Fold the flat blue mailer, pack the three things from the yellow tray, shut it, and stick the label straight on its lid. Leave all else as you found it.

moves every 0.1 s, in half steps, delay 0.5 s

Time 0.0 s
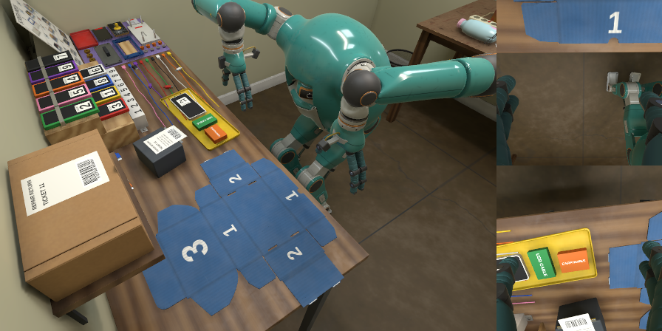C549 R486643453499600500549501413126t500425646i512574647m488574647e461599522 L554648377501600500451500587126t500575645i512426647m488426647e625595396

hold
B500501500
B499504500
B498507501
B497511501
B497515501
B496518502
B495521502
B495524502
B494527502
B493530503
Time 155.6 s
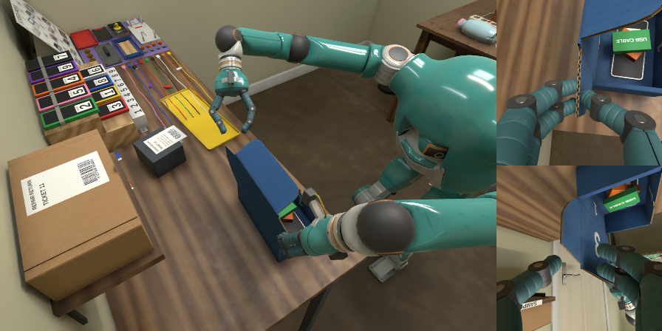C549 R487631398506562422600500508037t500472645i512527647m488526647e535626489 L518640321458583536582518555000t500508645i512493646m488495646e611611322

R487500487515482517500
R495512478511488512500
R500526472506494505500
R501534470
R503532474t500504500i500496500m500496500
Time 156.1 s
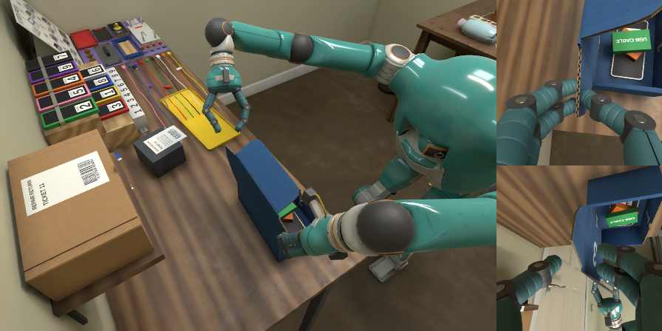C549 R484630397510571431596511524037t500472645i512527647m488526647e536619475 L518640321458583536582518555000t500508645i512493646m488495646e611611322

R503532474t500505500i500495500m500495500
R505530475t500505500i500495500m500495500
R503518484t500505500i500495500m500495500
R501506496t500505500i500495500m500495500
Rt500505500i500495500m500495500
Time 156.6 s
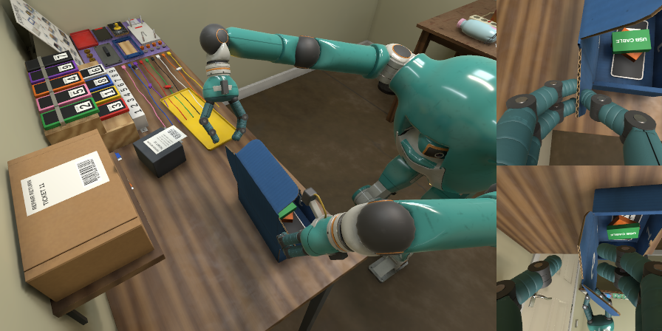C549 R483634391510577437592516535037t500472645i512527647m488526647e538616462 L518640321458583536582518555000t500508645i512493646m488495646e611611322

Rt500505500i500495500m500495500
Rt500505500i500495500m500495500
Rt500505500i500495500m500495500
Rt500505500i500495500m500495500
Rt500505500i500495500m500495500
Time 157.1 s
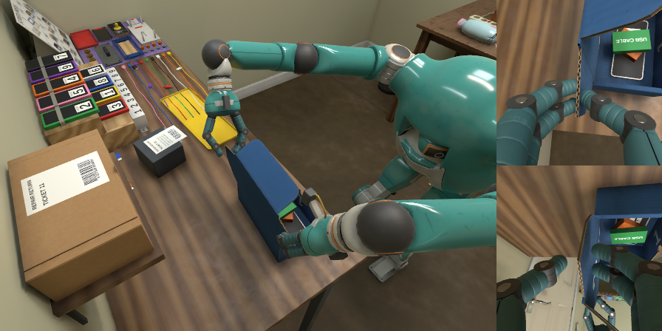C549 R483640386510577438592516535023t500479645i512520647m488520647e537620462 L518640321458583536582518555000t500508645i512493646m488495646e611611322

Rt500505500i500494500m500495500
Rt500505500i500494500m500494500
Rt500505500i500494500m500494500
Rt500504498i500496498m500496498
Rt500512494i500491495m500491495
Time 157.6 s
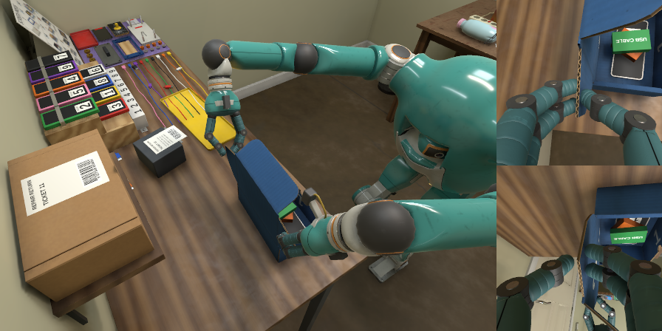C549 R483640387510577437592516534009t500487645i512513647m488513647e537620462 L518640321458583536582518555000t500508645i512493646m488495646e611611322

Rt500519489i500485492m500485492
Rt500520489i500484492m500484492
Rt500520489i500483492
R500498500500504500500 L502500501500496500500
R506496505500514497500 L507498504501484498500
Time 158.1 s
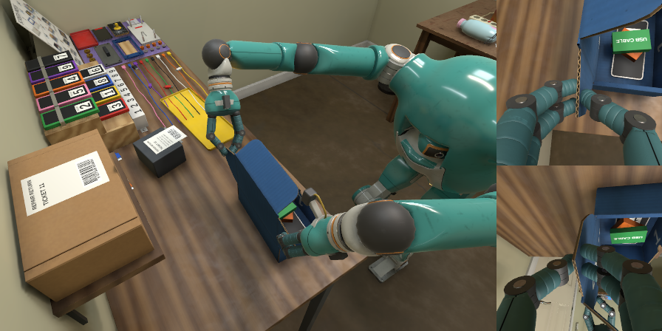C549 R484640387510577437592516534001t500491646i512509648m488509648e537620462 L518640321458583536582518555000t500508645i512493646m488495646e611611322

R518496510501526496500e486512571 L516498508504472495500
R522496511501532496500e489510576 L518498512504466495500t500481490m500517491
R521498506499534494500e497504564 L517500511504466495500
R517500504501534493500 L514500511504466495500
R519500502501532493500 L513500513507466495500
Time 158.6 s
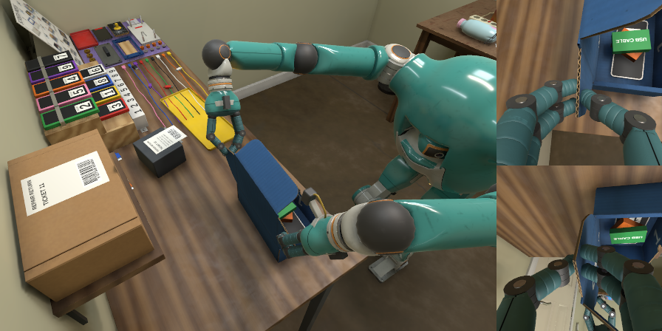C549 R483640387509578438593516534000t500493645i512508646m488508646e537620462 L518640321457583536581517556000t500508645i512493646m488495646e612611322

R520496501499532494500i500486493m500483492 L510498513507464495500
R521500499498534493500 L509498515507464495500m500519490
R518500497498534493500 L506498518507466498500
R519500495499534492500 L506498518507466498500e514476501
R519498492498534493500 L506500518507466498500
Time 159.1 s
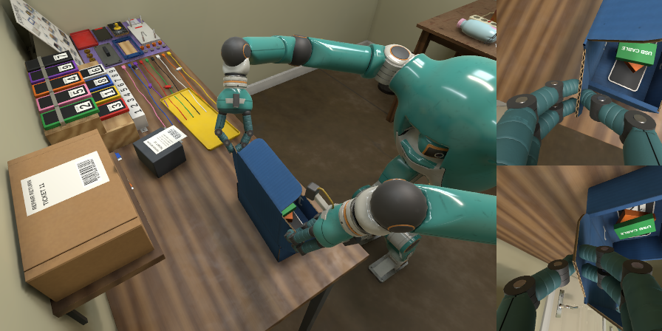C549 R488640388495578438599511506000t500493645i512507646m488508646e535622479 L522640324452584525562513578000t500508645i512494646m488494647e622608314

R518498494498534493500 L505498519507466498500
R516500493498534493500 L503500518507464498500
R518500491497534495500 L502500520508464499500
R516500490497534497500 L500500518504466501500
R516500490498534499500 L500500518502466501500
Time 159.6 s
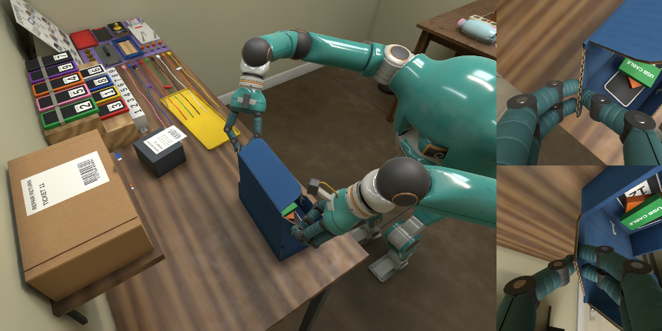C549 R492640389480579441597505475000t500493645i512507646m488508646e536620486 L524640327448585513534506594000t500508645i512494646m488494646e627603312

R520502491497534503500 L504502521499466504500
R522504492495534506500e504482493 L505504522498466509500
R523506493494532508500e502488491 L508504522497466513500
R521508494492532509500e501490486 L506506521497466513500
R519508492492534509500e499498479 L505506522498468512500
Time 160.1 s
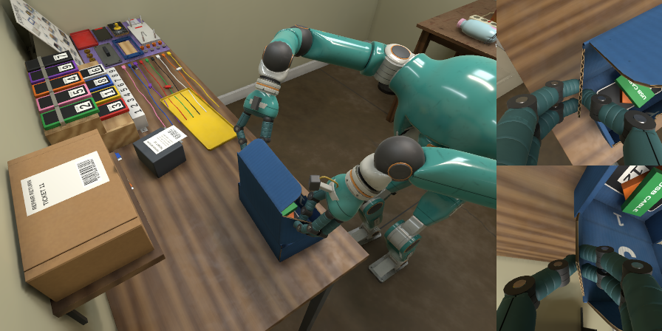C549 R496640387466578448584500445000t500493645i512507646m488508646e536618486 L525640331447585500502501600000t500509645i512494646m488494646e628598314

R520508491492534509500e499500473 L504506521498468512500
R519510492491532508500e499502473 L505508519499468514500
R519514495490528510500e499502476 L508512519497472516500e484504510
R525522505488518518500 L516520518494482521500
R530530511484506526500 L526528516490494525500
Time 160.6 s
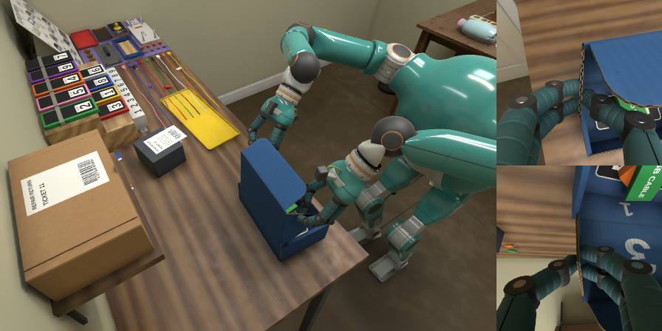C549 R501641386447573458563501422000t500493645i512507646m488508646e537615484 L527641336443580481470502596000t500509645i512494646m488495646e629593317

R529536516484500529500 L527534514487498528500
R527540514484498529500 L526538513487500528500
R524544515484500529500 L524542512486500527500t500480489i500511495m500517491
R523546513484500529500 L521544509486500527500
R518548510484500529500 L516546508487500528500
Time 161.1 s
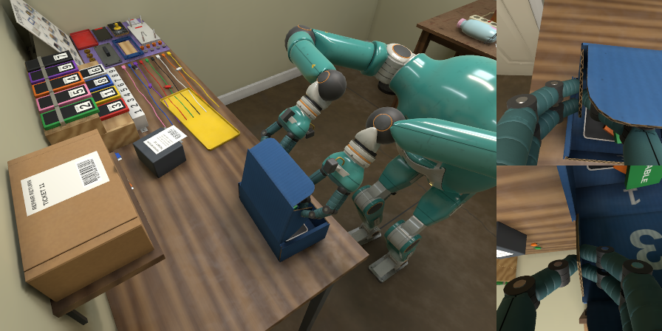C549 R506643385429562467541499409000t500493645i512507646m488508646e536615478 L530643341439571464448499585000t500509645i512494646m488495646e626592321

R515546507487500526500e495544493 L514544509489502527500e471532504
R509532505493500515500e497526495 L506528505493500515500e479520504
R503516503496500505500e498510499 Le490508502
R500506500500500500500 L498504499500500500500
hold
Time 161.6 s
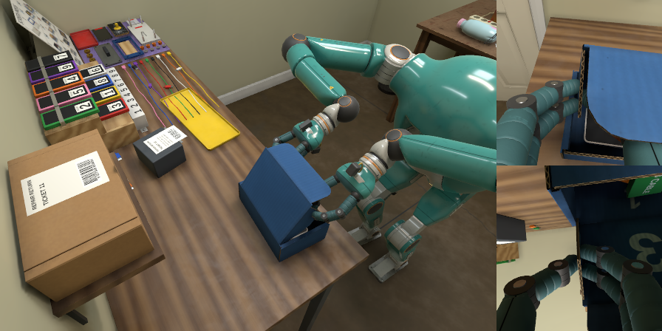C549 R513652389415535459542496409000t500493645i512507646m488508646e535625482 L536652344424547456448496585000t500509645i512494646m488494646e625596318

hold
Rt500515493i500488495m500488495
Rt500505498i500496499m500496499
R499504502t500499500i500501500m500501500
Rt500498500i500502500m500502500
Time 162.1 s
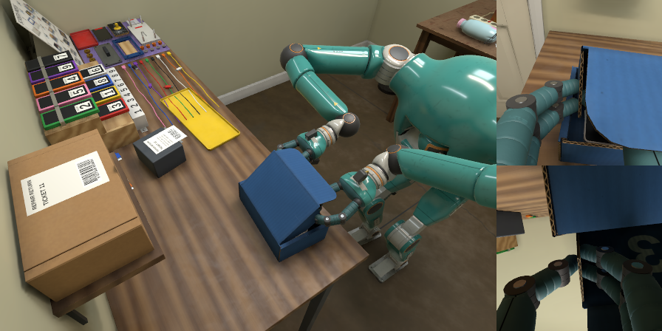C549 R515657389412520457543494410000t500493645i512507646m488507646e534631481 L538657346418534454449494586000t500508645i512494646m488494646e621601318

Rt500497499i500503499m500503499
Rt500497499i500505499m500504499
Rt500488500i500512500m500512500
Rt500481500i500516501m500516501
L498502499
Rt500492500i500509500
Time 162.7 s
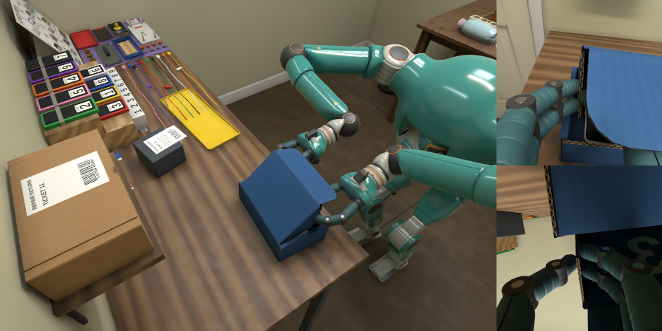C549 R515657390412521457543494410002t500490645i512509647m488509646e534631481 L538657346418534454449494586000t500508645i512494646m488494646e621601318

hold
hold
Rt500501500 Li500511496m500518490
hold
R502500501
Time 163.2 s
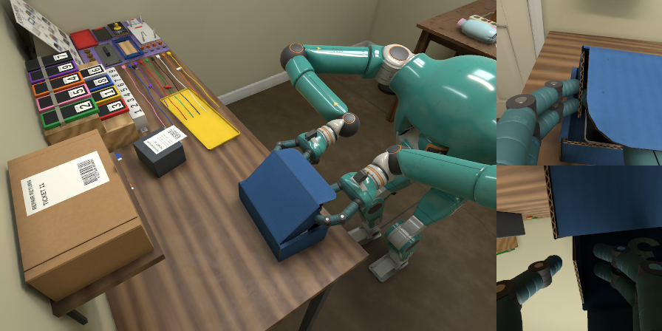C549 R515658390412521457543495410035t500471645i512524647m488524647e534631481 L538657345418534454449494586000t500508645i512494646m488494646e621601318

R518496510
R533492519
R528492528504496498500
R511492537510492498500
R491492546515486497500
R477494554519482495500
R473492553522480495500
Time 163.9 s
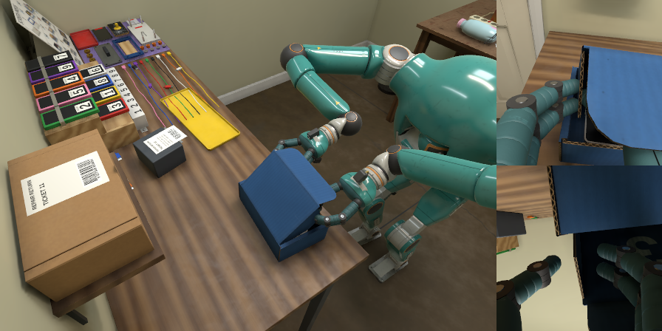C549 R518657391412521457543495410037t500472645i512527647m488526647e534631481 L538657346418534454449494586000t500508645i512494646m488494646e621601318

R475490547523478493500t500496500i500504500m500505500
R479484532523480493500t500487500i500513500m500513500
R485482519521482494500m500513500
R491480508519482495500
R493480505517482495500
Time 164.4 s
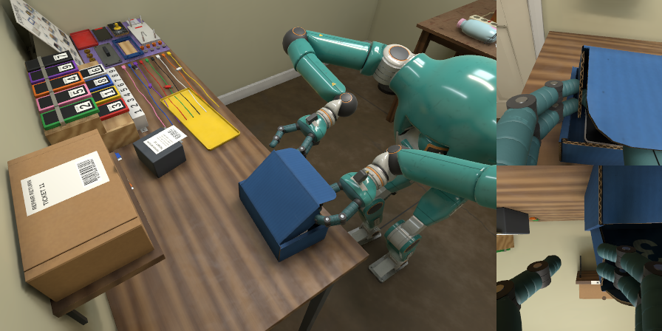C549 R517655403418529451553504415037t500472645i512527647m488526647e537625498 L538657346418534454449494586000t500508645i512494646m488494646e621601318

R494480501517484495500
R494480498519482495500
R494478495522482495500
R494476495521482494500e507474498
R495476496519482495500
